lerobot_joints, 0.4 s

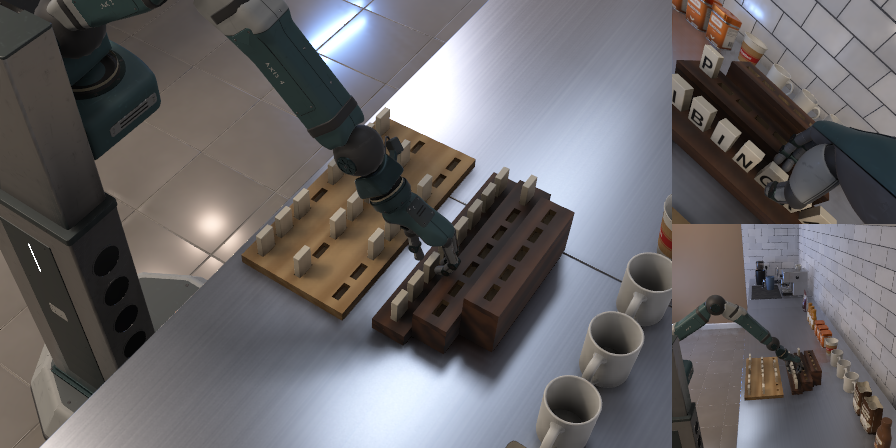R joints 84 47 90 4 4, 142 -658 932, 5 -3 -100, 4 -100 3, 26, tips 15 27 125, 24 68 126, 6 67 125. Torso joints 685. Base. Camera -676 -1090 2099, 52 39 -76, 58 -81 -2
{"j1.pos": 84.4, "j2.pos": 47.2, "j3.pos": 90.2, "j4.pos": 3.7, "j5.pos": 4.3, "grip.pos": 27, "thumb_x.pos": 15.1, "thumb_y.pos": 26.6, "thumb_z.pos": 124.7, "index_x.pos": 23.6, "index_y.pos": 67.8, "index_z.pos": 126.0, "middle_x.pos": 6.2, "middle_y.pos": 67.2, "middle_z.pos": 125.3, "t1.pos": 684.9, "forward.pos": 0.0, "left.pos": 0.0, "turn_left.pos": 0.0}

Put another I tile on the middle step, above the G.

{"j1.pos": 85.0, "j2.pos": 39.1, "j3.pos": 96.8, "j4.pos": 5.4, "j5.pos": 3.9, "grip.pos": 28, "thumb_x.pos": 15.0, "thumb_y.pos": 26.4, "thumb_z.pos": 124.7, "index_x.pos": 23.6, "index_y.pos": 67.5, "index_z.pos": 126.0, "middle_x.pos": 6.2, "middle_y.pos": 68.0, "middle_z.pos": 125.5, "t1.pos": 684.9, "forward.pos": 0.0, "left.pos": 0.0, "turn_left.pos": 0.0}
